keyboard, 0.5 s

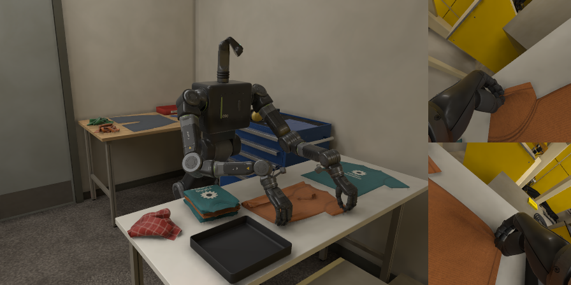R 281 666 1139, 0 100 0, 60 0 -80, 0, tips 16 43 122, 21 58 124, 4 58 125, -12 55 122, -28 57 109. L 572 665 1250, 0 100 0, -60 0 80, 0, tips 16 -43 122, 20 -56 125, 4 -56 124, -12 -52 122, -28 -55 109. Base. Camera 1482, 0 29 96, 100 -2 0

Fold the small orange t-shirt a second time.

R> a2 r10 w4 k1 l1 L> a6 r27 w8 k2 l1 middle 0 1 0 little 0 1 0
